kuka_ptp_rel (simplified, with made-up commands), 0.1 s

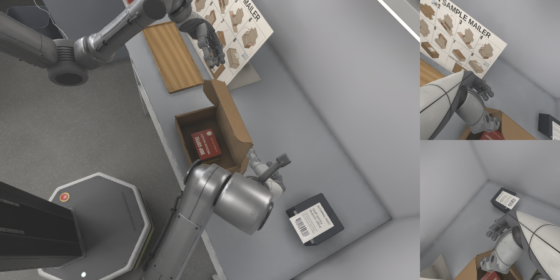R joints 15 26 -16 123 26 -88 118, 615 -196 1056, 34 77 -54, 48 -64 -60, 48, tips 13 18 134, 25 83 135, 7 83 135, -11 84 132. L joints 23 8 -7 113 26 -96 90, 642 119 1063, 10 -83 -54, -66 -46 59, 48, tips 13 -19 134, 25 -83 135, 6 -83 135, -12 -83 131. Torso joints 888. Base. Camera 361 -311 1622, 26 34 -90, 90 -42 10

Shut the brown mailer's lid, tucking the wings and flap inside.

R: PTP_REL {A1 0.54, A2 -0.91, A3 -1.14, A4 -0.90, A5 -1.16, A6 0.33, A7 0.47}
R: GRIP(48.3)
L: PTP_REL {A1 0.16, A2 1.11, A3 -2.88, A4 -0.53, A5 0.08, A6 1.89, A7 2.54}
L: GRIP(48.3)
